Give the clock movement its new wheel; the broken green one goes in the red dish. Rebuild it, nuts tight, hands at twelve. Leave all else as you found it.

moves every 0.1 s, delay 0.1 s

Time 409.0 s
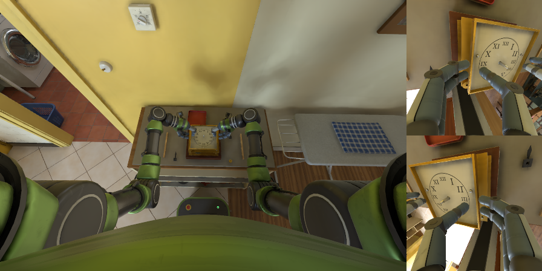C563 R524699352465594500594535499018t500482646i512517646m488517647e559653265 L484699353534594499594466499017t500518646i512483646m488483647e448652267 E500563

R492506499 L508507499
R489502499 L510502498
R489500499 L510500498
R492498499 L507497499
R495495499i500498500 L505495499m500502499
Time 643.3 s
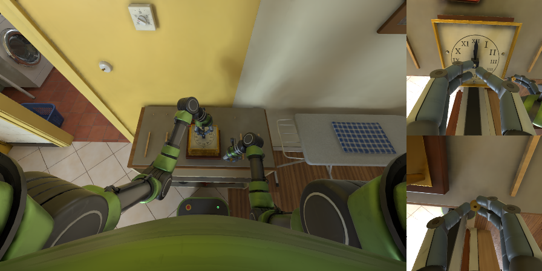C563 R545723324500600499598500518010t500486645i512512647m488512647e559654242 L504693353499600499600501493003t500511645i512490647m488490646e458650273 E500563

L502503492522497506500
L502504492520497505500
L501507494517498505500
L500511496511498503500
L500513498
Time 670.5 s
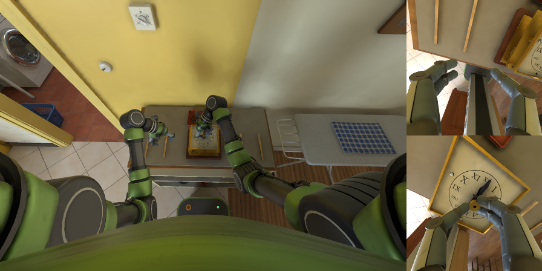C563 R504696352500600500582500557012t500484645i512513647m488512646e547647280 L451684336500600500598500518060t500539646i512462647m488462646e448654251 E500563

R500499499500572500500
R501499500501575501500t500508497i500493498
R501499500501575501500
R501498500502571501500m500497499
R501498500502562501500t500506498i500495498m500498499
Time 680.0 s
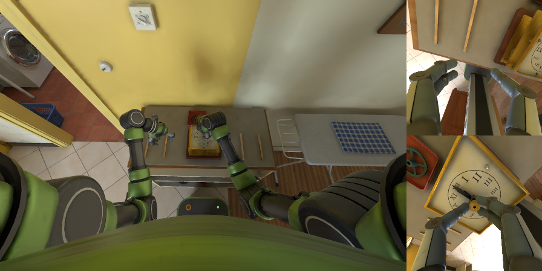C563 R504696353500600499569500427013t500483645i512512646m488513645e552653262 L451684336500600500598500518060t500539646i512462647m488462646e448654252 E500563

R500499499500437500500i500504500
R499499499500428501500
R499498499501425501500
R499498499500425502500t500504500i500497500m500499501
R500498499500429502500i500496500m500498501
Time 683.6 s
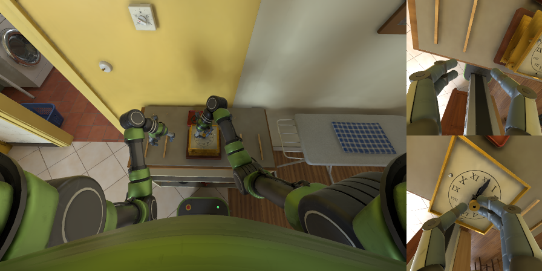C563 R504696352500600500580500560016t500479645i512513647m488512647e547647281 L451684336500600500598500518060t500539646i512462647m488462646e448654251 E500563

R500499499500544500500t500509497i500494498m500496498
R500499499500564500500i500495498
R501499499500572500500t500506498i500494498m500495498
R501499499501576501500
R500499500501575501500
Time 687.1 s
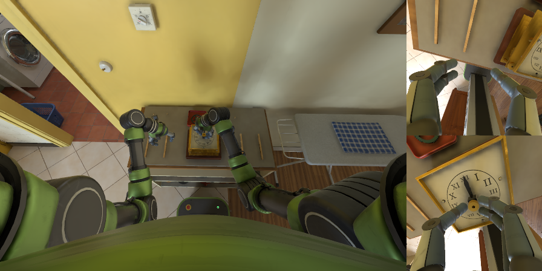C563 R505697352502600500600498490020t500479645i512516647m488516646e551651270 L451684336500600500598500518060t500539646i512462647m488462646e448654251 E500563

R499498499500429502500t500510500i500495500
R499498499500437502500
R500498498499458501500t500500499i500498499m500499500
R501499498499483500500t500502497i500494497m500497498
R501499499500516500500t500503497i500493497m500496498
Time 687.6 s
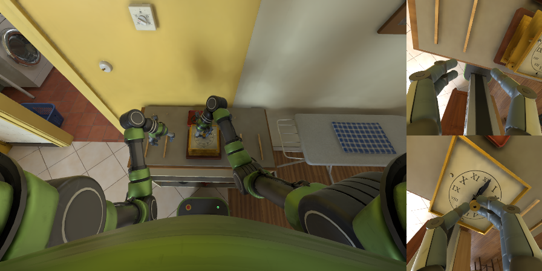C563 R504696352500600500581500559012t500484645i512513647m488512647e547647280 L451684336500600500598500518060t500539646i512462647m488462646e448654251 E500563

R500499499500544500500t500502499i500495498m500497499
R500499499500563500500t500503499i500495498m500497499
R500499499500572500500
R500499499501575501500t500504499m500497499
R500499500501575501500t500505499m500497499
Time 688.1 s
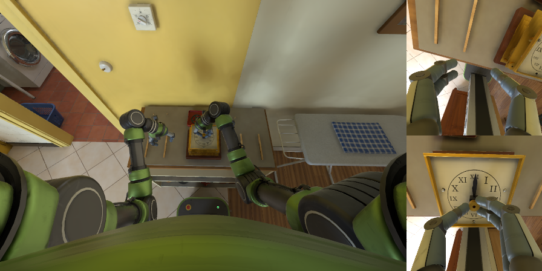C563 R504697352501600499600499499010t500483644i512511646m488511646e550650273 L451684336500600500598500518060t500539646i512462647m488462646e448654251 E500563

R500498500502571501500t500506498i500495498m500496498
R500498500502562501500t500505499i500496499m500497499
R500498500502542501500t500501500i500499500m500499500
R500498500502517501500t500499500i500501500m500501500
R501499500501484500500t500497500i500502500m500502500
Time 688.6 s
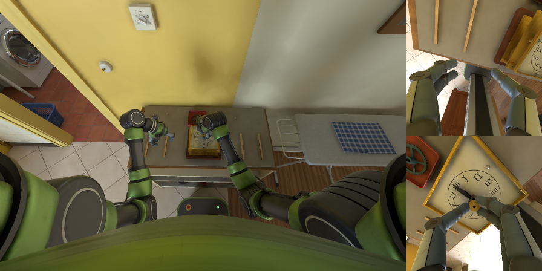C563 R504696353500600500566500424012t500483645i512512647m488511646e552653262 L451684336500600500598500518060t500539646i512462647m488462646e448654252 E500563

R500499499500456500500t500496500i500503500m500503500
R500499499500437500500t500497500
R500499499500428501500t500499500i500504500m500504500
R499499499500425501500t500501500i500505500m500505500
R499499499500425502500t500502501i500496500m500497501
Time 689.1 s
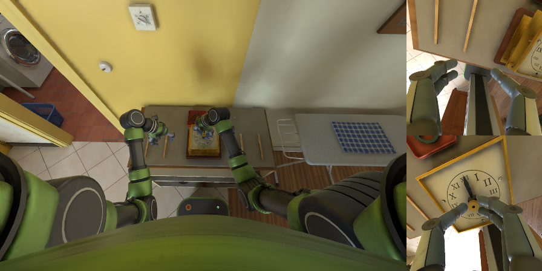C563 R504697352501600499598498480019t500480645i512515646m488515646e551652267 L451684336500600500598500518060t500539646i512462647m488462646e448654252 E500563

R499498499500429502500t500509501i500495500m500497501
R500498498499437502500t500503500m500496500
R500498498499458501500t500500499i500499500m500499500
R501499498499482500500t500502498i500497499m500497499
R500499499500516500500t500506497i500494497m500495498
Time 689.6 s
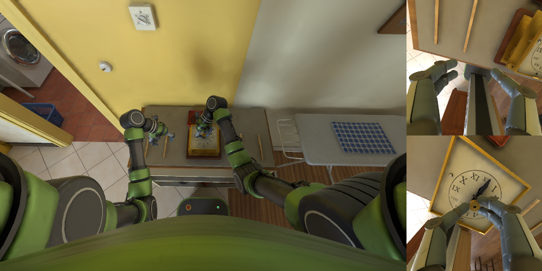C563 R504696352500600500580500560014t500483645i512514647m488513647e547647281 L451684336500600500598500518060t500539646i512462647m488462646e448654251 E500563

R500499499500544500500t500505499i500495498
R500499499500564500500
R501499499500572500500
R501499500501575500500m500497499
R501499500501575501500t500506498i500495498
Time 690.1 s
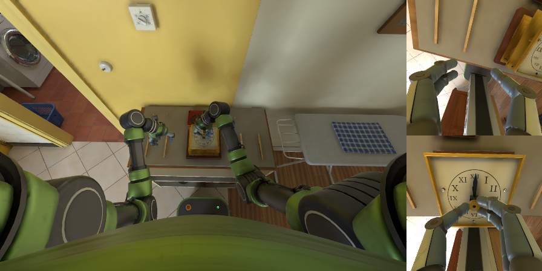C563 R504697352501600499599498488012t500483645i512512646m488511646e551651270 L451684336500600500598500518060t500539646i512462647m488462646e448654251 E500563

R500499500502571501500t500507497m500497499
R501499500502562501500t500508497i500495498m500496499
R500498500502543501500
R501498500502524501500
Rt500506498m500497499
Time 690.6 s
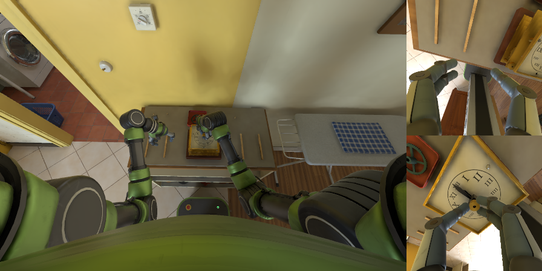C563 R504696353500600499564500423011t500484645i512512646m488511646e552653262 L451684336500600500598500518060t500539646i512462647m488462646e448654252 E500563

Rt500505498i500497499m500498499
hold
Rt500506498i500496498m500496498
Rt500504499i500496499m500497499
R501499500500498499500t500501500i500499500m500499500
R501499499500493499500t500499500i500501500m500501500
R501499499500474499500t500498500i500502500m500502500
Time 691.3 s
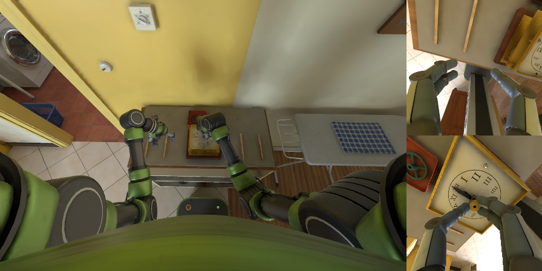C563 R504696353500600500563500422013t500483645i512513647m488512647e552653262 L451684336500600500598500518060t500539646i512462647m488462646e448654252 E500563

R501500499500453500500t500497500i500503500m500504500
R500499499500436500500t500497500i500503500
R500499499500428501500
R499498499500425501500t500499500i500503500m500504500
R499498499500425502500t500504500i500495500m500496500
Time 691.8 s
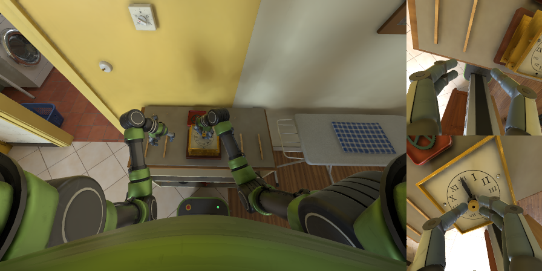C563 R504697352502600500598498480020t500479645i512517647m488516647e550651270 L451684336500600500598500518060t500539646i512462647m488462646e448654252 E500563

R499498499499429502500
R500498498499437502500t500504500
R500499498499458501500t500504500i500497500m500496500
R500499498500482501500t500502499i500498499m500499499
R500499499500516500500t500505498i500495498m500496498
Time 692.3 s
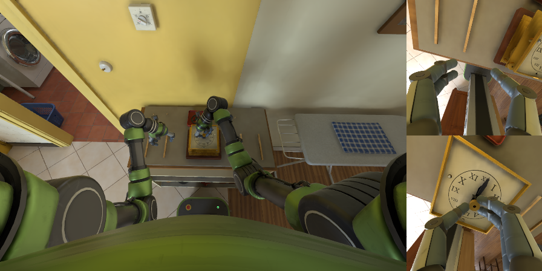C563 R504696352500600500581500559013t500483646i512513647m488513647e547647281 L451684336500600500598500518060t500539646i512462647m488462646e448654251 E500563

R501499499500544500500i500494497
R501499500500564500500
R501499499500572500500m500496499
R501499499500575500500t500506498
R500499500501575501500t500507498i500495499
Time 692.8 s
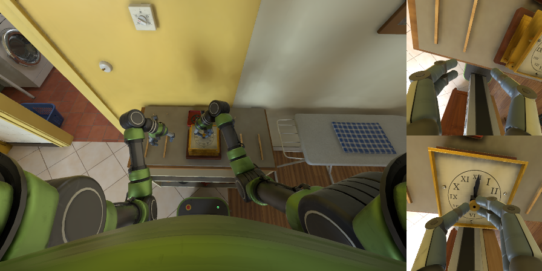C563 R504697352501600499600499499010t500484645i512511646m488511646e551651270 L451684336500600500598500518060t500539646i512462647m488462646e448654251 E500563

R500499500501571501500m500496499
R501498500502563501500t500508497
R501498500502544501500i500495498
hold
hold
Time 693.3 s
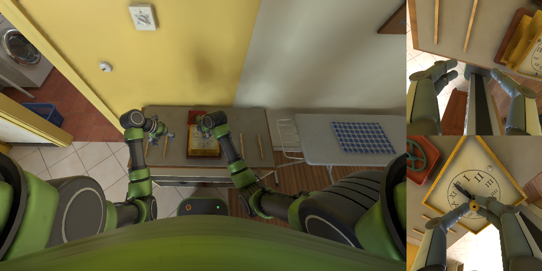C563 R504696353500600499566499425009t500484645i512511646m488511646e552653262 L451684336500600500598500518060t500539646i512462647m488462646e448654252 E500563

Rt500506498i500496498m500497499
Rt500504499i500497499m500498499
Rt500505499i500496499
Rt500504499i500497499
R501499499500499500500t500501499i500499499m500499499
R501499499500493500500t500499500i500501500m500501500
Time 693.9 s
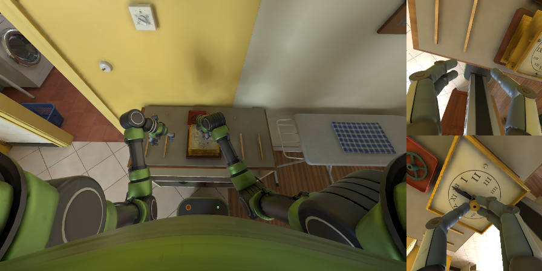C563 R504696353500600500562500422010t500484645i512511647m488512646e552653262 L451684336500600500598500518060t500539646i512462647m488462646e448654252 E500563

R501500499500474500500t500498500i500502500m500502500
R501500498500453500500t500497500i500503500m500503500
R500500498500436500500t500496500i500504500m500504500
R499499499500428501500
R499498499500425501500
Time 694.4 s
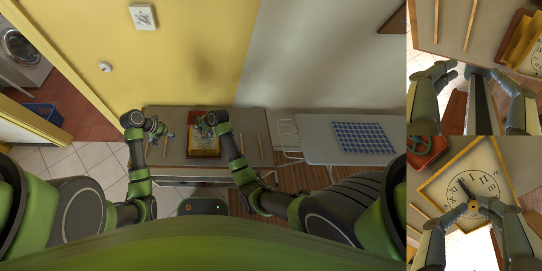C563 R505697352501600499592498461018t500480645i512515647m488515646e552652265 L451684336500600500598500518060t500539646i512462647m488462646e448654252 E500563

R499498499500425502500t500504500i500495500m500496500
R500498499500429502500t500509500
R500498499500437502500t500504500
R500498499499458501500t500500499i500498499m500501500
R500499498499483500500t500504498i500494498m500497499
